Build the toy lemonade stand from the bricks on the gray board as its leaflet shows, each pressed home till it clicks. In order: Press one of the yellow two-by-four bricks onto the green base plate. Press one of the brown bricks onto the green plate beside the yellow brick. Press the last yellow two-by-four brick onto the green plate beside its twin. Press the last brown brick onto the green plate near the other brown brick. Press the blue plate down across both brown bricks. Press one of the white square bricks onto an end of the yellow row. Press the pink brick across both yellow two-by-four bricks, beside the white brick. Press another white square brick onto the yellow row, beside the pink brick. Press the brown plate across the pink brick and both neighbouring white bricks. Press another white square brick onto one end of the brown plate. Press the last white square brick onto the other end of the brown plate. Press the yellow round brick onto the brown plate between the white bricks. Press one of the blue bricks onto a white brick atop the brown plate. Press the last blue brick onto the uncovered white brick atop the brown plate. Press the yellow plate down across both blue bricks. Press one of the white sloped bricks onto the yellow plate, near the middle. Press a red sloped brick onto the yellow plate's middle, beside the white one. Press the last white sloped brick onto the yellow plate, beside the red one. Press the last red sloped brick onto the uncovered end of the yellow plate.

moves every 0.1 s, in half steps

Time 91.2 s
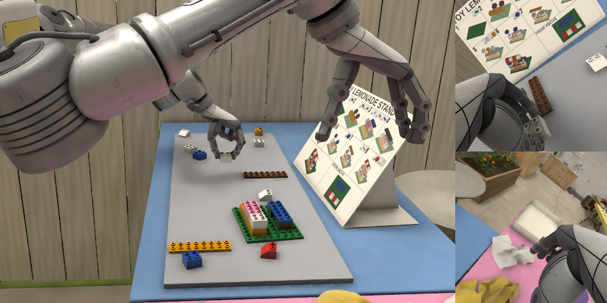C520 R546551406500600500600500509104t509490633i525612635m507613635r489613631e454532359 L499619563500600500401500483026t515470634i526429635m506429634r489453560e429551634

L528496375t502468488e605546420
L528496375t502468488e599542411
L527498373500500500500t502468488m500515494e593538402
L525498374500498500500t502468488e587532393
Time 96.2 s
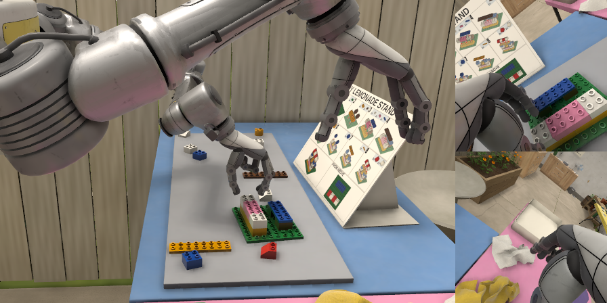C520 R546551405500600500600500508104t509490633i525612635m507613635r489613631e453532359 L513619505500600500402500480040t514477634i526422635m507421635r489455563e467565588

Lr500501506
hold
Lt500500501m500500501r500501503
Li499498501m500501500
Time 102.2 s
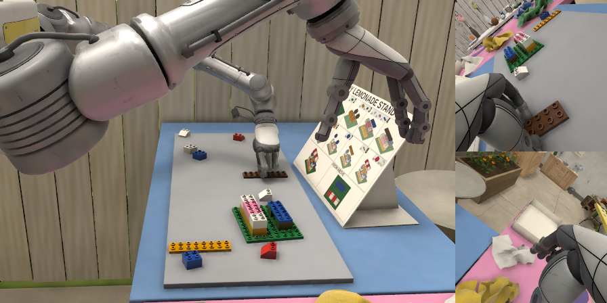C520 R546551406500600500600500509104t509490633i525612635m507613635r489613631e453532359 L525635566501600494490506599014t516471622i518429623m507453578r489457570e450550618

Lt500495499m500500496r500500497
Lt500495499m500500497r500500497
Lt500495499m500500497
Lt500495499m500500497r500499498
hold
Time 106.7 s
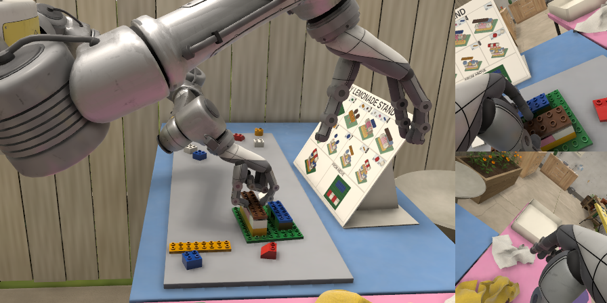C520 R546551405500600500600500508104t509490633i525612635m507613635r489613631e454533359 L516622491508599485403504475014t516470622i519430624m507451568r489453560e467572580

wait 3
Lt501496499i500504499
Lt500499500i500501500
Lt500501500i500499500
Lt500501500
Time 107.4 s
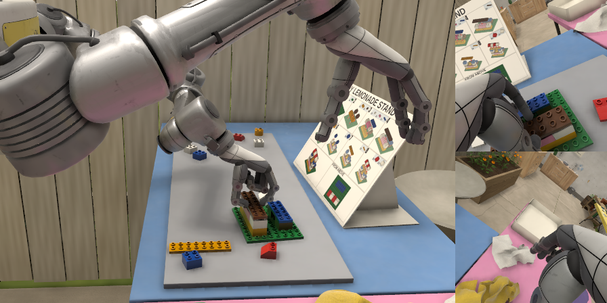C520 R546552405500600500600500508104t509490633i525612635m507613635r489613631e454533359 L516622491508599485403504475014t516471622i519430624m507451568r489453560e467572580

Lt500502500i500498500
Lt500502500i500498500
Lt499506500i499494500m500500501r500500501
Lt499504500m500501505r500502505
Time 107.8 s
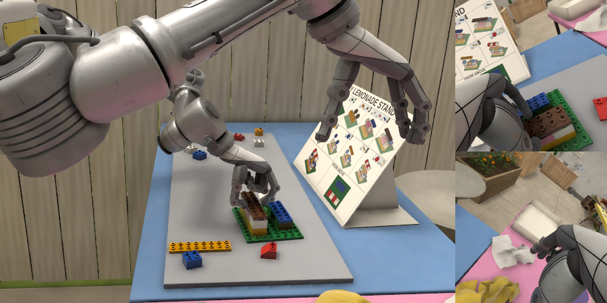C520 R546551405500600500600500509104t509490633i525612635m507613635r489613631e454533359 L516623491508599485403504475021t515475622i518425624m507452569r489453561e467572580

Lt500502500m500500506r500501505
L498496500i499499500m500500507r500501506
L498486500m500500506r500501506
L497478503t500498500i500502500m500501506r500502506
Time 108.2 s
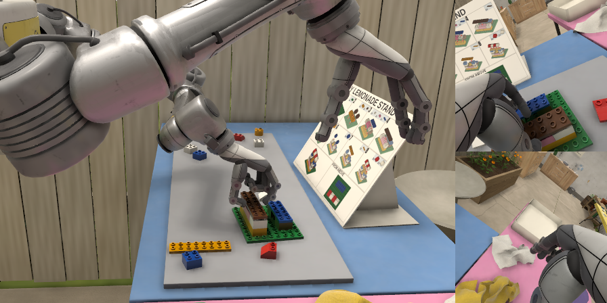C520 R546551405500600500600500509104t509490633i525612635m507613635r489613631e454533359 L516622491508599485403504475022t515476622i517423624m507452577r489455568e467572580

L497482507507500503500t501495500i501506500
L500492508514500507500t501492500i501509500
L502498508516498509500t502490500i501510500e516476480
L500498508516498509500t502490500i501505500
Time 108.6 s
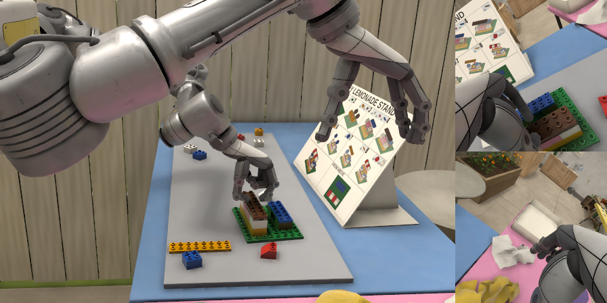C520 R546551405500600500600500508104t509490633i525612635m507613635r489613631e454533359 L516620493503600495403502475007t517466622i518433624m507453580r489457571e469568578

L498496509512500508500t501495500i501506500
L497498507509500504500t500499500i500502500
Lt500496499i500507498m500500499r500500499
L498498502t500499500i500502499m500499500r500500501
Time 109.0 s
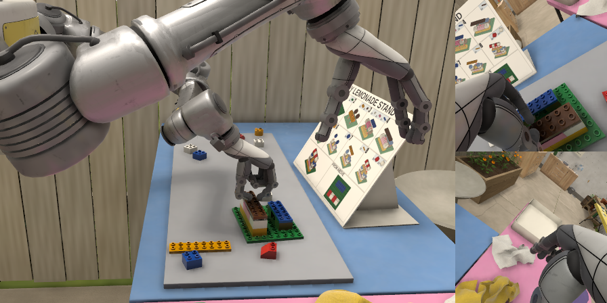C520 R546551405500600500600500509104t509490633i525612635m507613635r489613631e454533359 L515620494500600500403500475000t518461622i519438623m507453580r489457571e471566575

Lt500497500i500503499m500500499r500500499
Lt500492498i501508497m500500498r500500498
Lt500498501i500502501m500500501r500500499
Lt500497501i500503502r500500501
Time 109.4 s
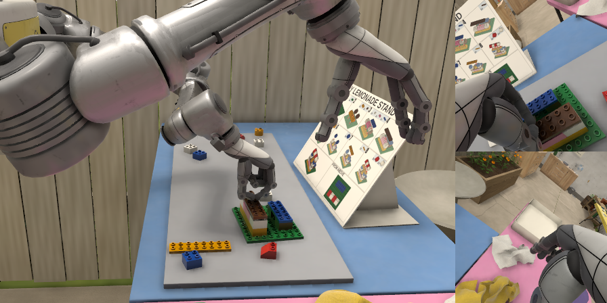C520 R546551405500600500600500509104t509490633i525612635m507613635r489613631e454533359 L516620494500600500403500475000t518457622i519441623m507453579r489457570e471566575

Lt500497501i500502502
L498502500t501495498i501505497m499500500
L498508500t502485493i503514491m500500497r500500497
L497518503t502483492i504517490
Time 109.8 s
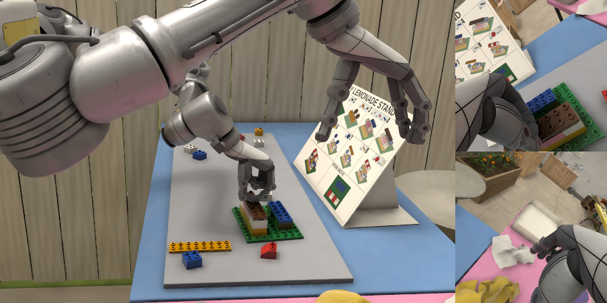C520 R546551405500600500600500509104t509490633i525612635m507613635r489613631e454533359 L516621494501600500403501475000t519455621i520444622m507453578r489456569e471566575

L497528503t501490496i502510495m500500496r500500497
L497538503t501490497i502509497m500500497r500500497
L497550503t502481493i503516492m500500497r500500497
L498556502t503477490i504520488m500500497r500500497
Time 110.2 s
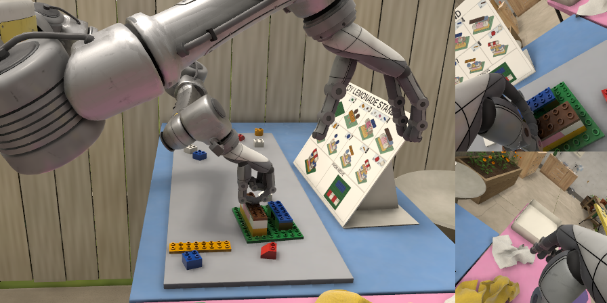C520 R545551405500600500600500509104t509490633i525612635m507613635r489613631e454533359 L516622494502600499403502475000t519455620i521445621m507453574r489456566e470568575

L497554503t503477490m500500497r500499497
Lt502477491i503519489m500500497r500499497e496516493
L497550503t503477492i504519491m500500497r500499497
L497538503t503477492m500500497r500499498
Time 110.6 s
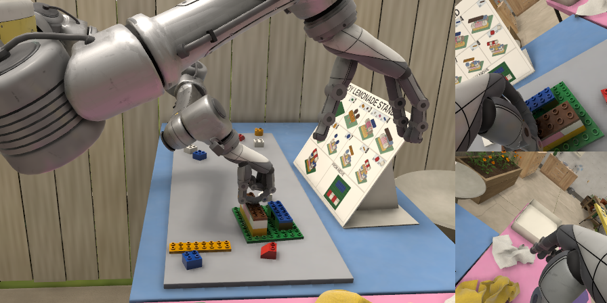C520 R545551406500600500600500508104t509490633i525612635m507613635r489613631e454533359 L516623494502600498403501475000t519455619i521446619m507453571r489455562e470568576

L497520503505500503500t502477492m500499497r500499498
L496502501t503476491i504518490r500499499
L494486501t503476490r500499499
L494474501t503476489i504519488
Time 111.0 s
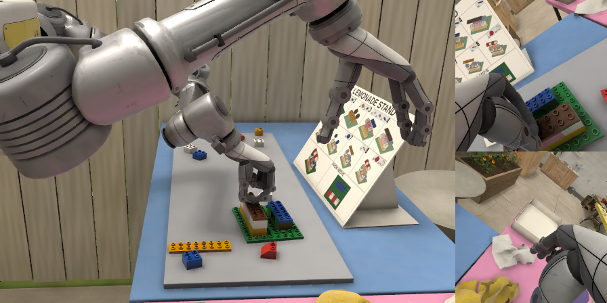C520 R547552405499600500600501508104t509490633i525612635m507613635r489613631e454533359 L516622494500600500403500476000t519455622i520446622m507452568r489454560e471567575

L497468503t503476488
L497476503t503476488
Lt503476488
L498498502t503476488
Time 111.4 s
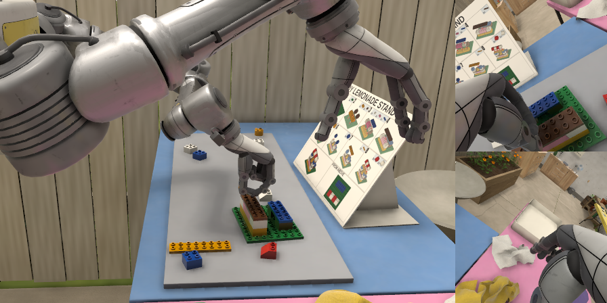C520 R546551405500600500600500509104t509490633i525612635m507613635r489613631e454533359 L515617494500600500403500475000t519455622i520445623m507452568r489454560e471565575

Lt503476488
Lt502481491i503516490
R497496503 Lt502487497i501504500m500503505
Lt497511511i500482513m499501529r500501502
Lt493533514i502456514m498474557r500501506
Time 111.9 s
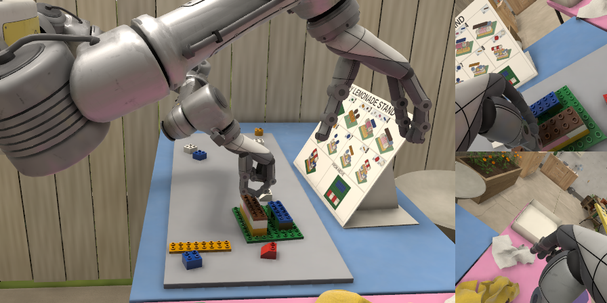C520 R546551405500600500600500509104t509490633i525612635m507613635r489613631e454532359 L515617494500600500403500475000t519454626i520440629m507456578r489454561e471565575

Lt491549509i504453508m499446557r500503507
Lt493542501i505468500m501438535r500503508
Lt496524497i504483497m502460510r500501506
Lt498513497m501481500
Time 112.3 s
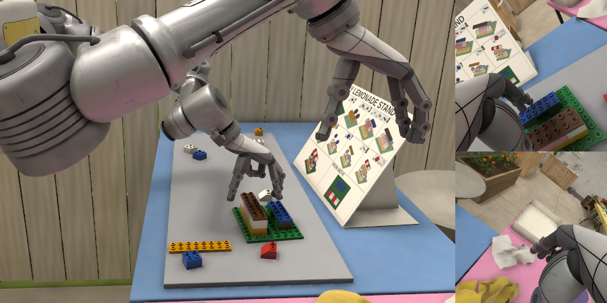C520 R546551405500600500600500509104t509490633i525612635m507613635r489613631e454532359 L516617494500600500403500475096t509505635i525392636m506394636r489457570e471565575

hold
L497496507t500499500i500502500m500502500
L490490521500498500500t501493501i500507501m500508500
L482486541500494500500t502490501i500510501m500511500
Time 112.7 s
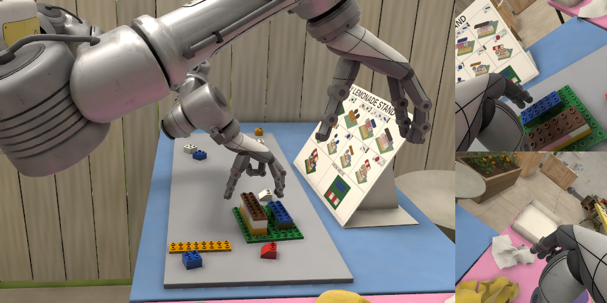C520 R546551405500600500600500509104t509490633i525612635m507613635r489613631e454532359 L515616496500600500403500475099t509507634i526392635m507392635r489457571e471565577

L472490568500490500500t502489500i500510500m500511500
L465494592500488500500t502491500i500510500m500511500e470498578
L457496610500486500500t502491500i500510500m500511500e461494591
L452498619500484500500t502491500i500510500m500511500e450496597
